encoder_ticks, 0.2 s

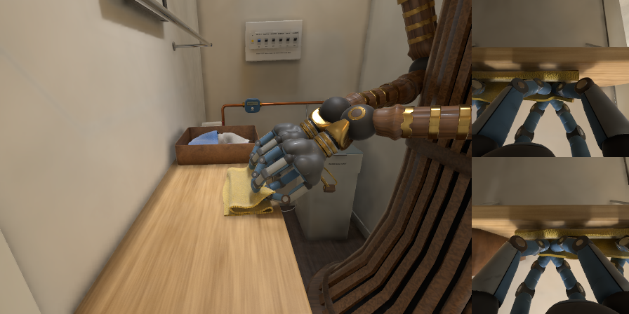R joints 0 -28 -25 108 -46 -36 -1, 495 -46 903, 81 0 -59, 41 71 57, 9, tips 0 -16 178, 14 -1 176, -1 13 176, -11 2 174. L joints -35 -28 -2 111 -44 -44 13, 495 98 903, 81 0 -59, -42 70 -57, 8, tips 0 16 176, 14 3 175, 0 -12 174, -11 -1 173. Torso joints 597. Base. Camera 534 632 1202, 3 -93 -36, -100 -2 -3
2043,1729,1758,3279,1523,1635,2037,9,0,-16,178,14,-1,176,-1,13,176,-11,2,174,1652,1735,2030,3309,1546,1543,2191,8,0,16,176,14,3,175,0,-12,174,-11,-1,173,597,0,0,2048

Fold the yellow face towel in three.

2044,1737,1756,3274,1523,1631,2035,0,0,-6,172,3,0,169,0,2,170,-2,0,169,1652,1740,2036,3306,1553,1544,2184,0,0,9,172,5,0,169,0,-5,170,-5,0,169,597,0,0,2048
